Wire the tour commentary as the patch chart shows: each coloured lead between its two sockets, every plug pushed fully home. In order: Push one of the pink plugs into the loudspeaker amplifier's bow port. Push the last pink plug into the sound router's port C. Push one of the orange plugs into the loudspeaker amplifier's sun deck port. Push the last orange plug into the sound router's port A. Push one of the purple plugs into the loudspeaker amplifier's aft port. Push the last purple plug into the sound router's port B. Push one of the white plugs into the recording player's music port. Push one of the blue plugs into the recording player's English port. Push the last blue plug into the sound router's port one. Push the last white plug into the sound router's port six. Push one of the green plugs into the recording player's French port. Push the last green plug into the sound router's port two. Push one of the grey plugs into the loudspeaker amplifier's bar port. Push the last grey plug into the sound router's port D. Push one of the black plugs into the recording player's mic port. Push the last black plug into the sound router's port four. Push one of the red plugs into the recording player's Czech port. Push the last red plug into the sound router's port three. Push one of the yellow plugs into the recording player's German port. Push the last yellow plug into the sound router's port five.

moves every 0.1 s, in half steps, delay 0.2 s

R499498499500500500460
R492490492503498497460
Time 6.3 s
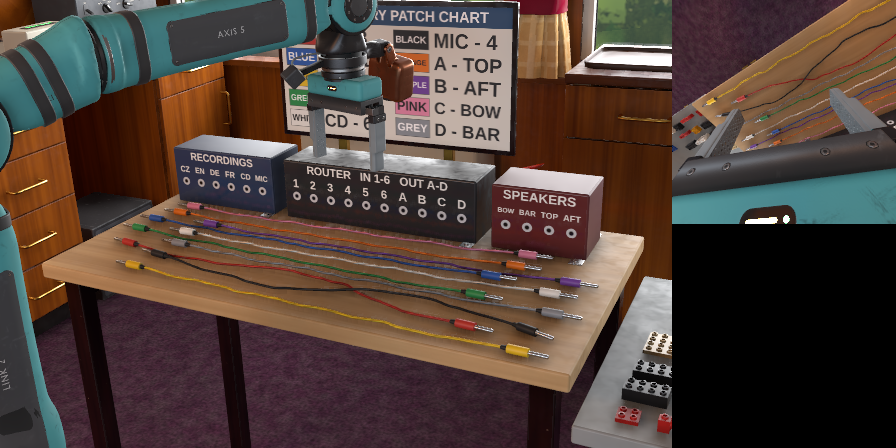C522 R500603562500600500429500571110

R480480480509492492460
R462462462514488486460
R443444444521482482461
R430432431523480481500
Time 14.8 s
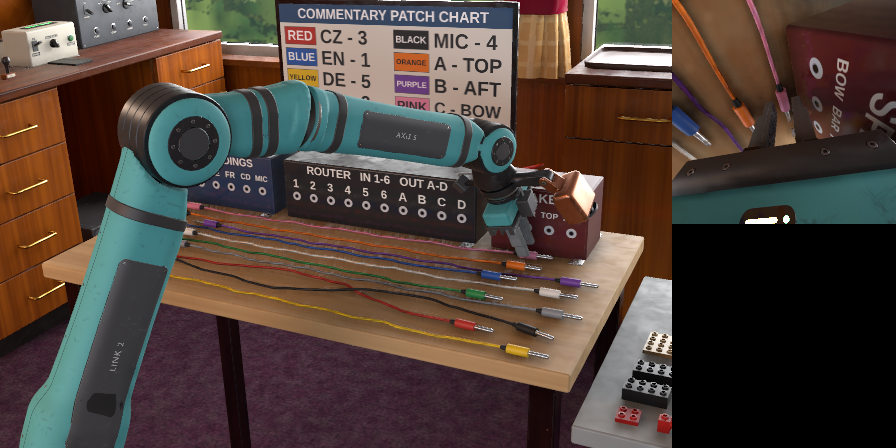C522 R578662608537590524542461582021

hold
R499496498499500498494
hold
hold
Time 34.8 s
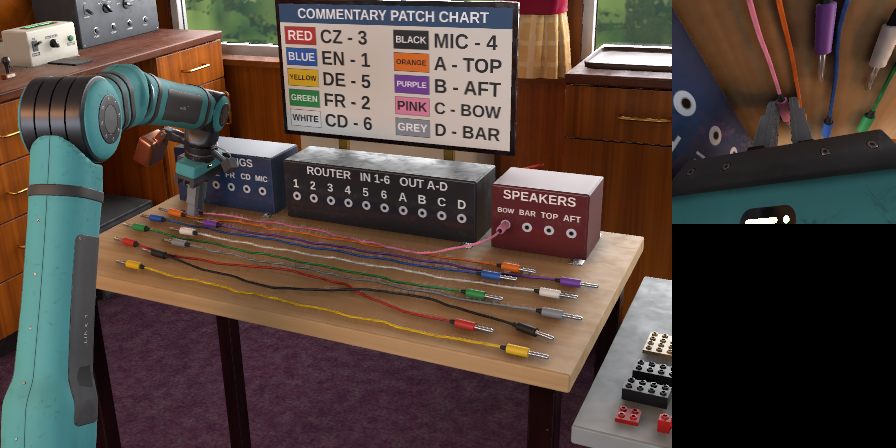C522 R416665684480597509461500408014

hold
hold
hold
hold
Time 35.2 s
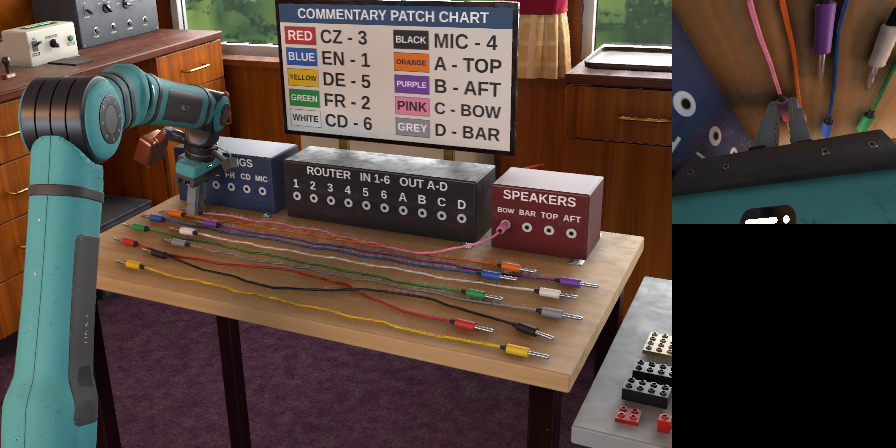C522 R416665684479597509461500408013

R510480487
R523460477500502500500
R542428460500510500500
R556402448500520500500
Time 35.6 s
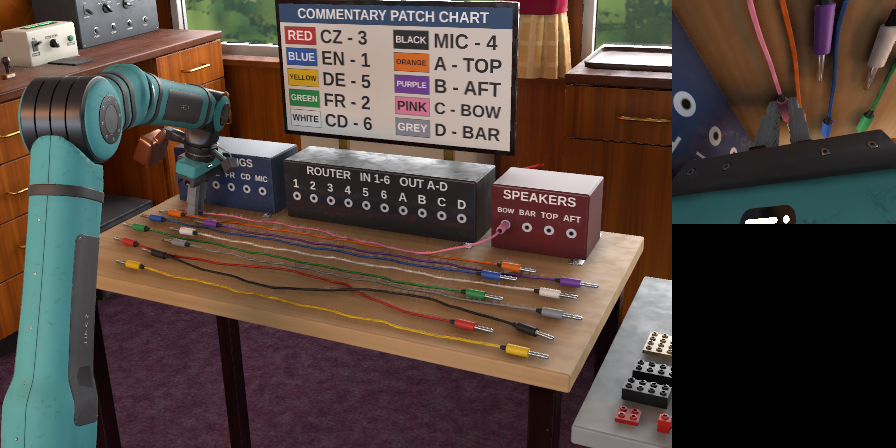C522 R417663683479597509461500408013

R567388438500532500500
R575384434500540500500
R585394430500544500500
R596408427500546500500
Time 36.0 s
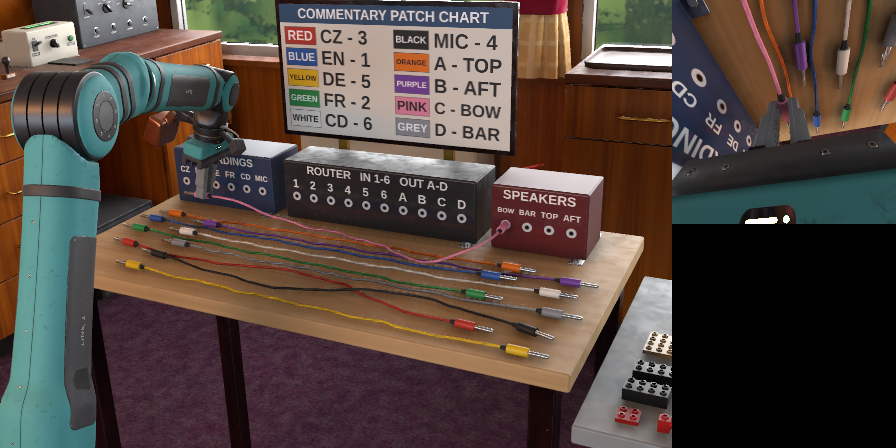C522 R425651676480597511451500413013

R609428421500546500500
R619448418500546500500
R626468416500548497500
R631486419500548497500
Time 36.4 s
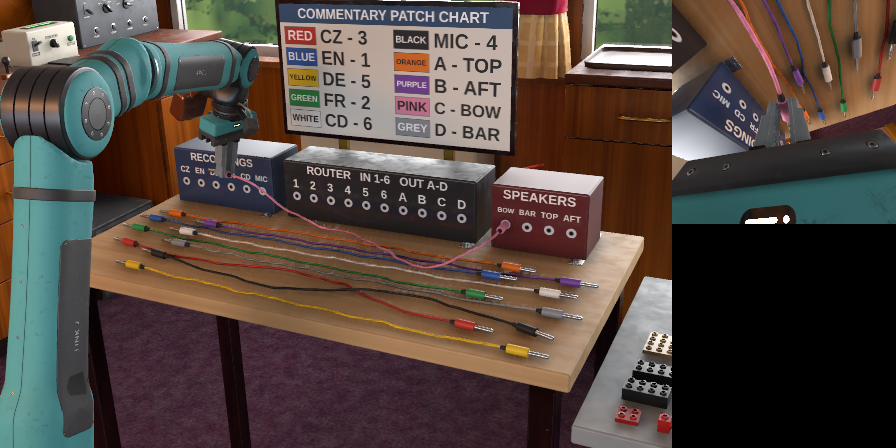C522 R442637664483597516430499429013

R632498419500548497500
R634504420498546499500
R635508420498546499500
R634508420498546499500
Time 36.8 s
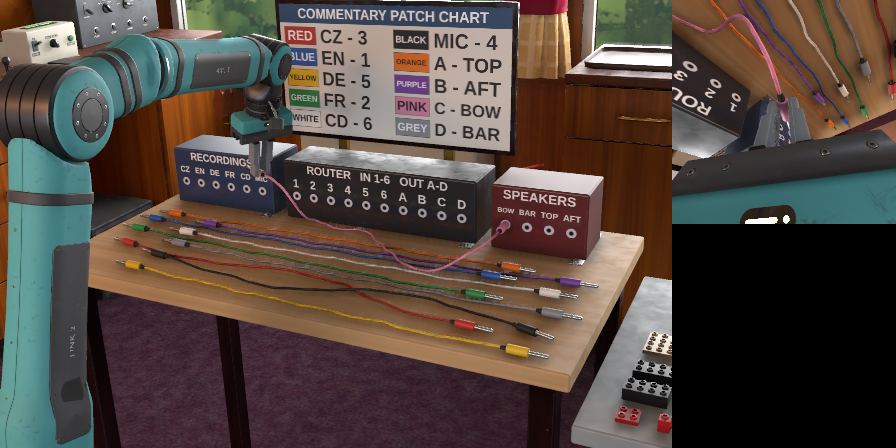C522 R459635654487597519416500446013

R635508419501548498500
R634508420501548498500
R635508418501548498500
R635508420499548498500
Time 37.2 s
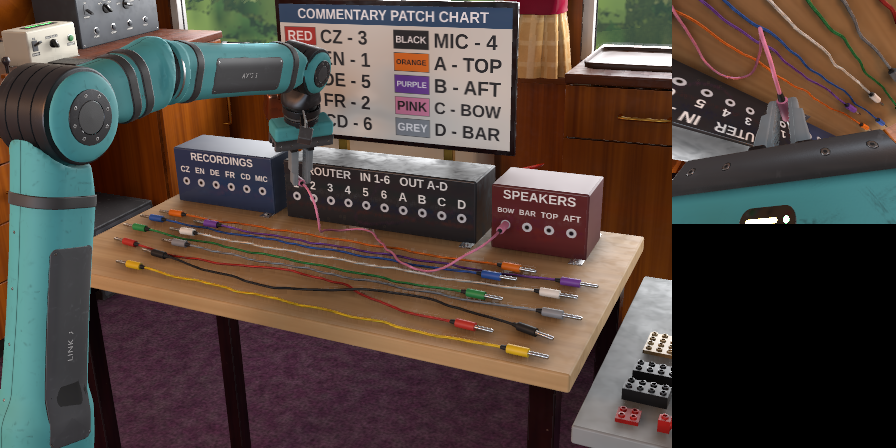C522 R482637640493597522404499471013

R634508419499546498500
R635510422498546498500
R637514424500546498500
R637520430500548498500
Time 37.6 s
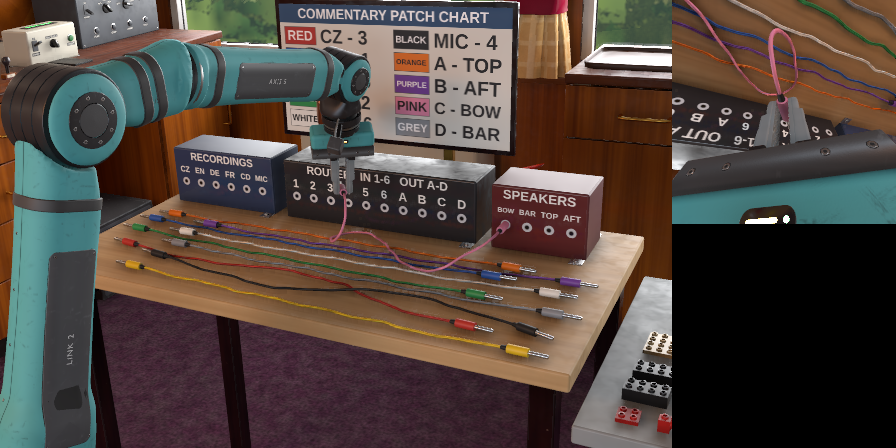C522 R502638629498597523400499495013

R637536444500548498500
R634550464500548498500
R615564488500548498500
R593566507500546498500
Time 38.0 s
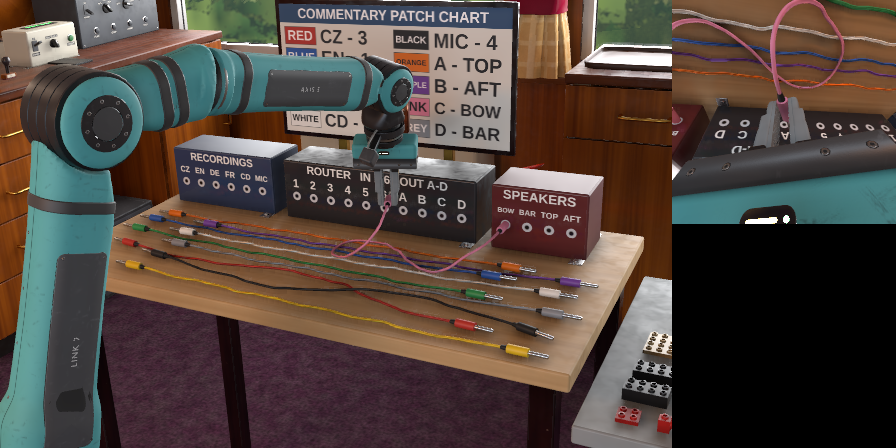C522 R522643619504597522402499520013

R563558518499542498500
R541544520499534498500
R522526512499522498500
R510512507
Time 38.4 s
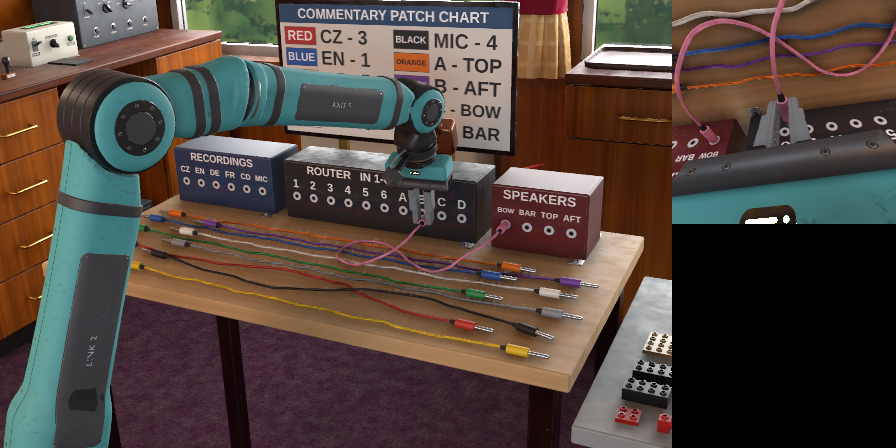C522 R535652621509597520409500542013

hold
R500500500500502500500
hold
hold
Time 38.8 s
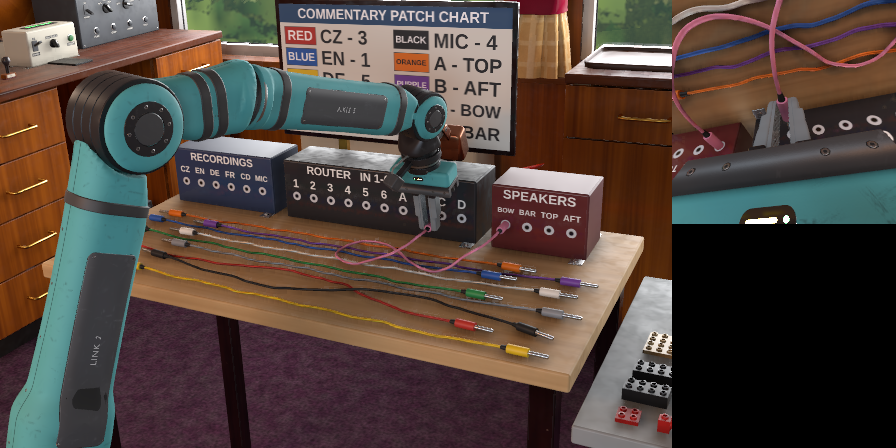C522 R536654622511597520412500547013

R500498504
R500496509
R503496514
R505496513
R506496515
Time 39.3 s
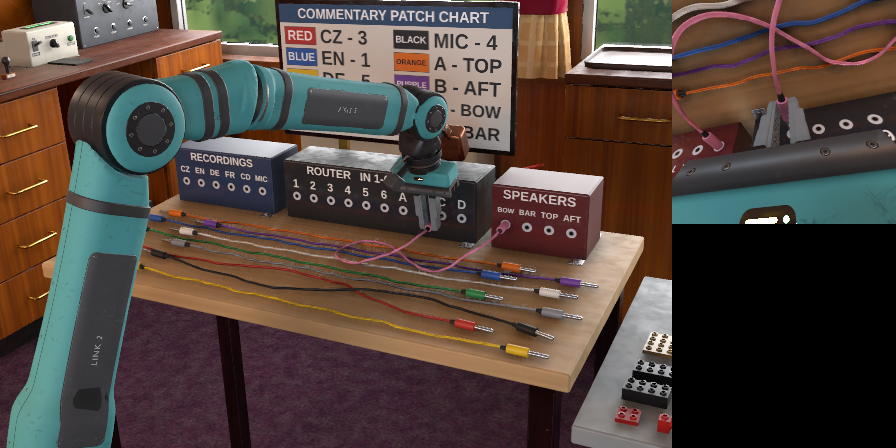C522 R537654623510597520412500547013

R508498514
R507498517
R509498520
R509498522
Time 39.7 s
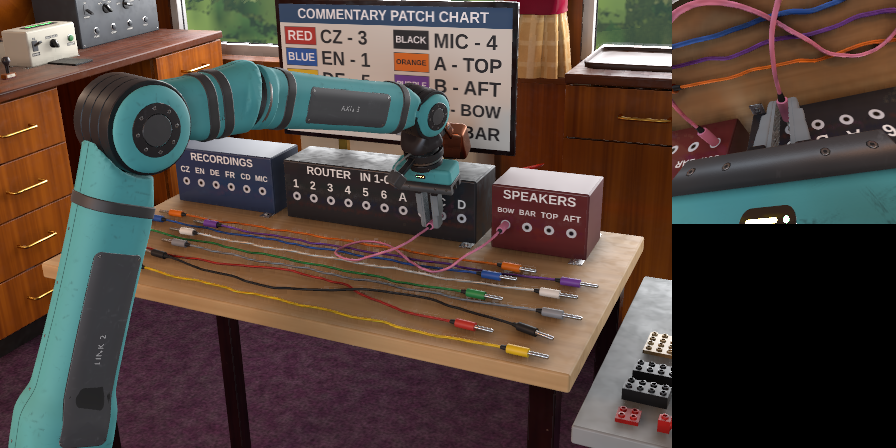C522 R538654625510597520412500547013

R510498522
R512498523
R511498521
R512498523
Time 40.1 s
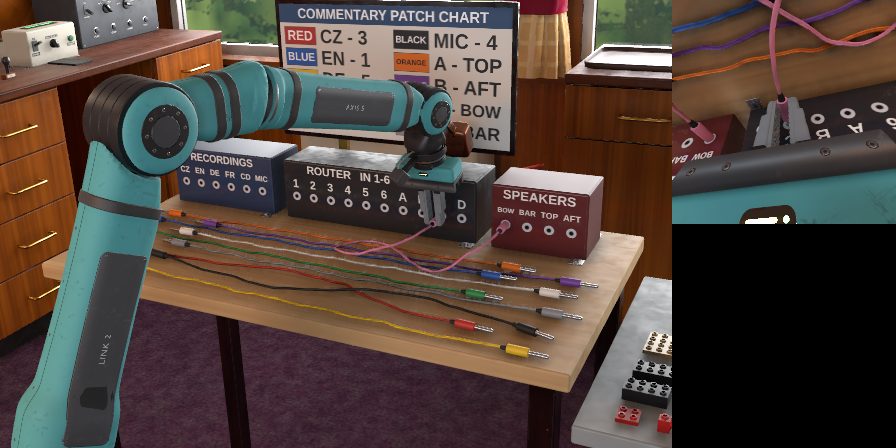C522 R539654627510598519412500547013

R512500523
R507498517
hold
hold
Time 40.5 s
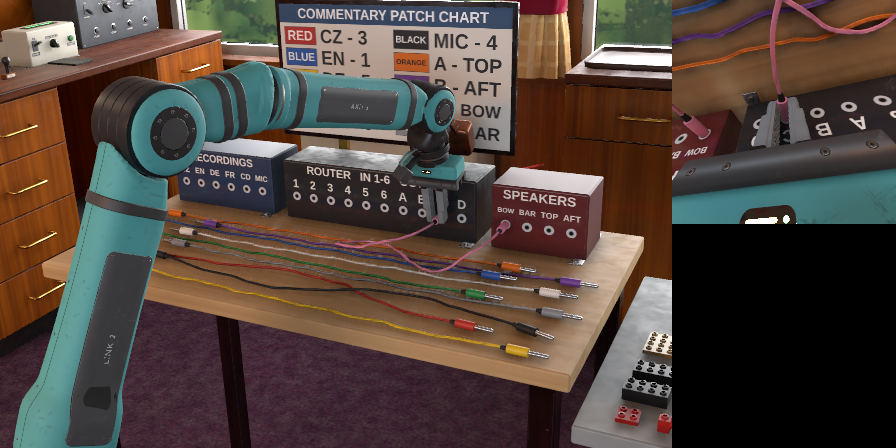C522 R540654630510598519412500547013

hold
R503498505
R501498502504500498511
hold
hold
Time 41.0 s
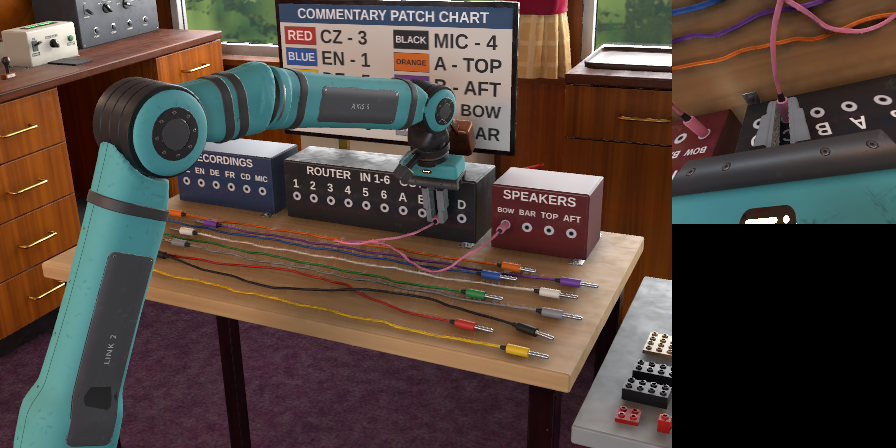C522 R541654631510598519412500547023

hold
R495494496
R494492492
R493486486500502500500
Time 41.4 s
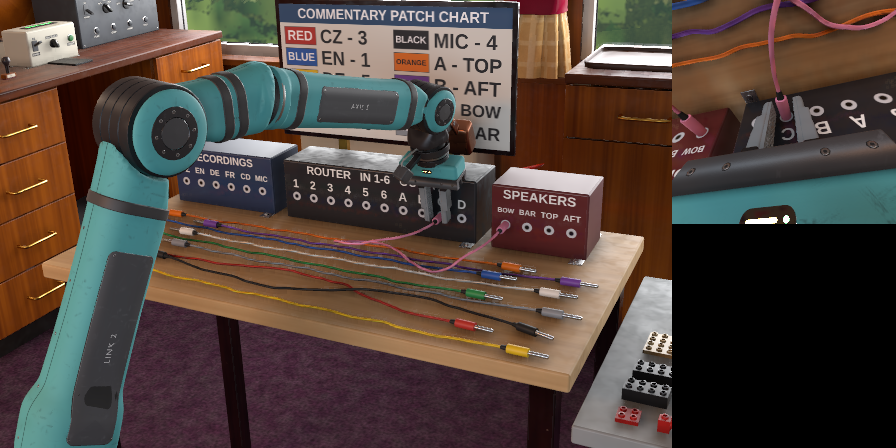C522 R541654631510598520412500547024

R490474476500510500500
R488466468500522500500
R490462460500536500500
R496462454500544500500
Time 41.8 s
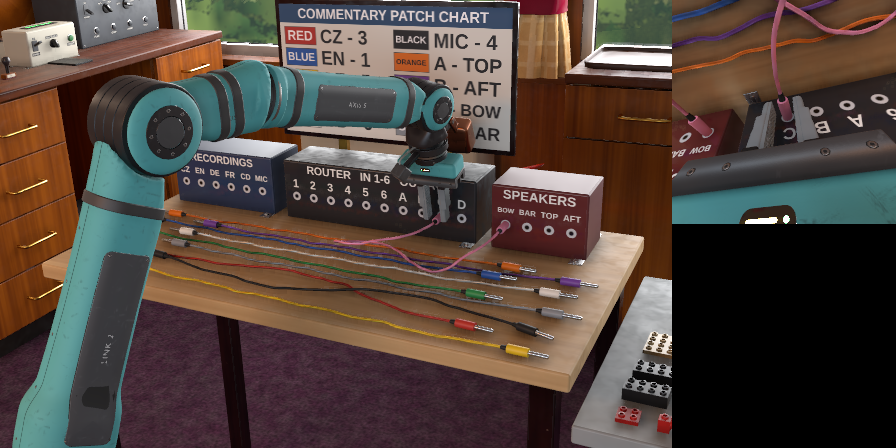C522 R540652629511598519413500549024

R506466451500550500500
R519472451500552500500
R528478453500554500500
R536484454500554500500
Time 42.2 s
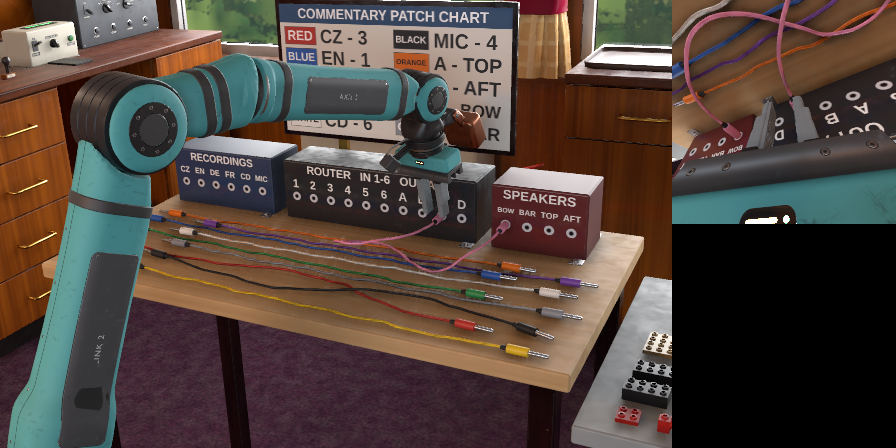C522 R540647621515598516428500570024

R543492458500554500500
R546496460498554499500
R549500463498554499500
R550502464498552499500
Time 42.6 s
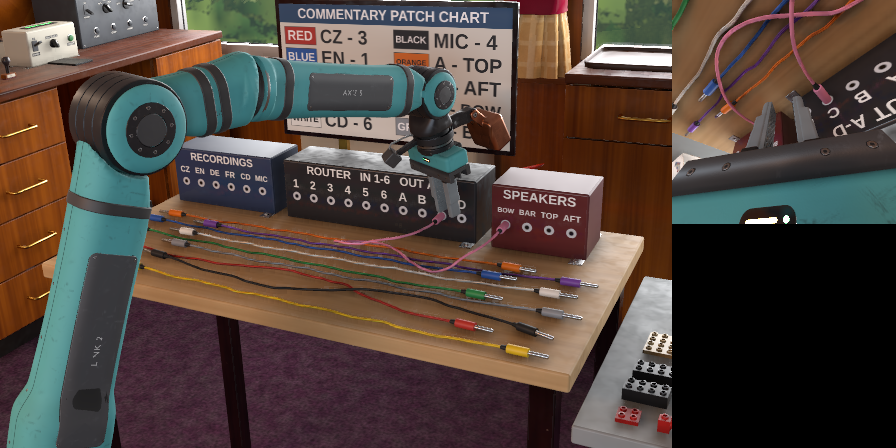C522 R546645615519598512451499587024

R550504464501552498500
R551504464501552498500
R551504466501554498500
R549504467498554500500
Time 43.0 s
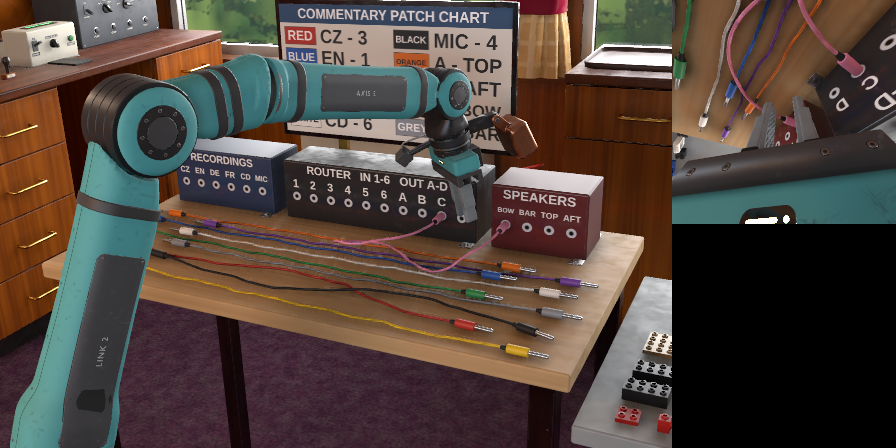C522 R553646610521598506473499596024

R550506468498554500500
R549504467498554500500
R549504467500552500500
R547504468500552500500
